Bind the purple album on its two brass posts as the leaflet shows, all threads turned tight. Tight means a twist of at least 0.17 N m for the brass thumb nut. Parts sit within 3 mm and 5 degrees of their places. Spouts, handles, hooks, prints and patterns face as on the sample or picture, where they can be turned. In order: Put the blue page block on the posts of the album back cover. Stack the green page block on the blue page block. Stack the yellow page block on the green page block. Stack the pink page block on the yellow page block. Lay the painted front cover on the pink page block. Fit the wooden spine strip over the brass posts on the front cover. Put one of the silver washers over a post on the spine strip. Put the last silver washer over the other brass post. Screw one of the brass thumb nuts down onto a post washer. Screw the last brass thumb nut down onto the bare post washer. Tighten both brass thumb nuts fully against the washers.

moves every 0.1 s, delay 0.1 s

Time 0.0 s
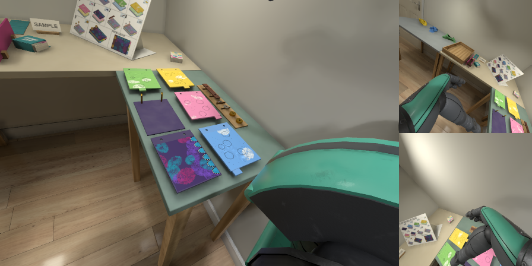C541 R524492361432550554566510574096t515488623i521606624m504606625r487607622l472604602e604520299 L428507273539551576592486462096t515512623i521394624m504394625r487393622l472396602e395538177 E452531

hold
R501498499e501497498 L501497499
R501493499e504489494 L501492499e502496502
R502486498e506480490 L502486498e504492503
R502480498501500501500e507473489 L502481498501500501500e506487501
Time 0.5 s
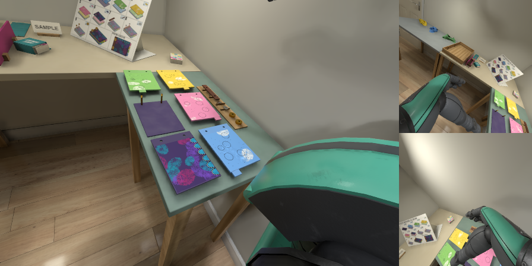C541 R523492362432550554566510574096t515488623i521606624m504606625r487607622l472604602e604519298 L428507273539551577592486462096t515512623i521394624m504394625r487393622l472396602e395539179 E452531

R502476498e506470491 L502477498e507482500
R501472499e504467494 L501472499e507478501
R501473499e503468496 L500474500e507478501
R500477500e504471496 L500477500e507480499
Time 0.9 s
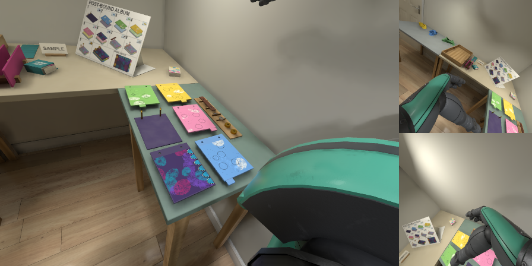C539 R519493365432549554566510575096t515488623i521606624m504606625r487607622l472604602e601517300 L424507276538551577592487463096t515512623i521394624m504394625r487393622l472396602e394542182 E452531

R499479500e504472496 L500479500e507480497
R499479500e503472497 L499479500e507480497
R500478500e503472497 L500479500e506480497
R500479500e503474497 L500480500e506481497
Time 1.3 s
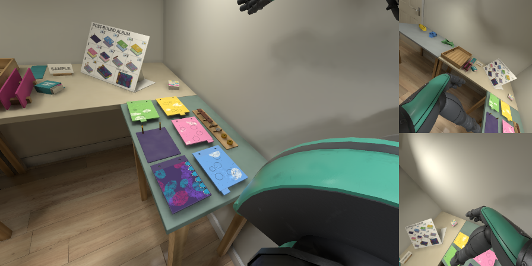C538 R515495369431549554565510575096t515488623i521606624m504606625r487607622l472604602e599517303 L420509280538551577592487463096t515512623i521394624m504394625r487393622l472396602e393545184 E452531

R500479500e503474497 L500480500e506481499
R500479500e503474497 L500480501e506481499
R500479500e503473497 L499479501e506480498
R499479500e502472497 L499479500e506480498
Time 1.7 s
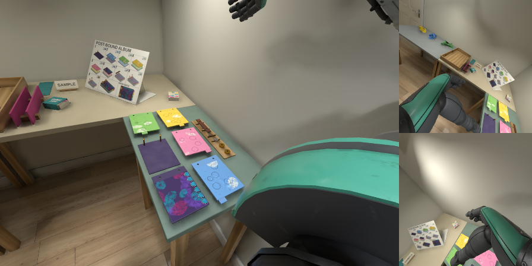C536 R511497372431549553565510575096t515488623i521606624m504606625r487607622l472604602e596516305 L416511283538551577592487464096t515512623i521394624m504394625r487393622l472396602e392547186 E452531

R499479500e502472497 L500479500e506480499
R499478501e502472497 L500479500e505480500
R499479501e502473497 L499480500e505481500
R499480501e502474497 L499480500e505482500
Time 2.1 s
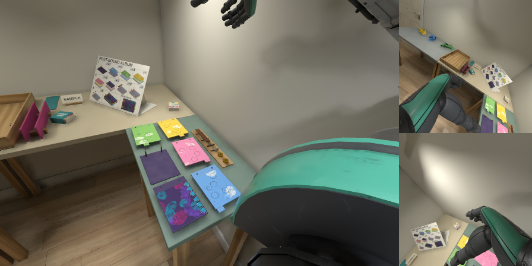C535 R507498375431549553565510575096t515488623i521606624m504606625r487607622l472604602e594515306 L413513285537551578592487464096t515512623i521394624m504394625r487393622l472396602e391550189 E452531

R499480500e502473497 L500480501e505482501
R500479500500500499500e502472496 L500479501e505481502
R500481500e502473496 L499482501499500499500e505483502
R499485501e502476497 L499486500e505487500
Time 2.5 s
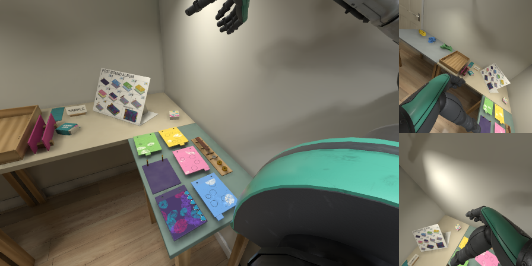C534 R504500377431550553565509575096t515488623i521606624m504606625r487607622l472604602e592514307 L410515288538551577592487464096t515512623i521394624m504394625r487393622l472396602e391552191 E452531

R498491501e502482497 L499491500e504493501
R499497501e501490497 L500497501e503499502
hold
hold
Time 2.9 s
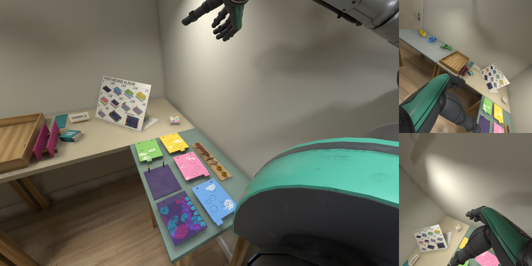C533 R503502379432550553565509575096t515488623i521606624m504606625r487607622l472604602e592513307 L409517289538551577592486464096t515512623i521394624m504394625r487393622l472396602e391555193 E452531

hold
hold
E503501
E520507
E550517
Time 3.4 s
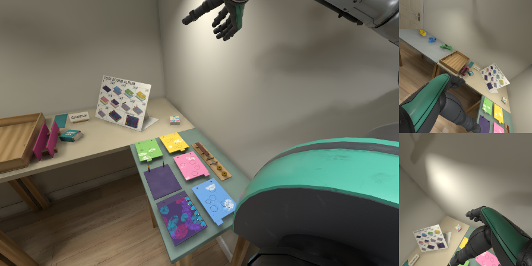C533 R504502379432550554566509575096t515488623i521606624m504606625r487607622l472604602e592513307 L409517290538551577592486463096t515512623i521394624m504394625r487393622l472396602e391555193 E452531

E585530
E615540
E631546
E631546
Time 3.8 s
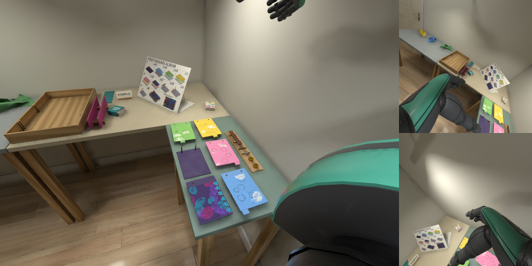C542 R565498365459550576590509542096t515488623i521606624m504606625r487607622l472604602e617509264 L442513322566551555570486430096t515512623i521394624m504394625r487393622l472396602e387551241 E476539

E613540
E580528
hold
hold
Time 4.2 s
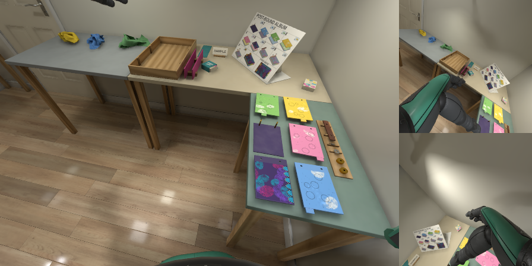C550 R612495333490550586599509506096t515488623i521606624m504606625r487607622l472604602e623506220 L482510338582551527539486409096t515512623i521394624m504394625r487393622l472396602e401548283 E498547

hold
hold
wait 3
B501501499
B502503495
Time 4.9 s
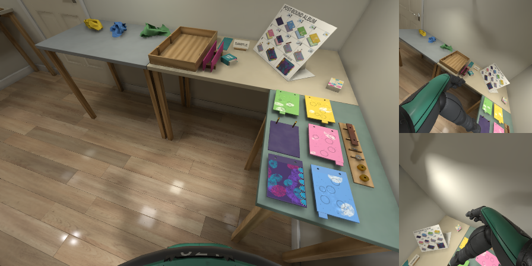C551 R616495329494550587600509502096t515488623i521606624m504606625r487607622l472604602e622506215 L486510339583551523535486407096t515512623i521394624m504394625r487393622l472396602e403548287 E500548

B505506489
B508510482
L498500501 B511514477
B513518471
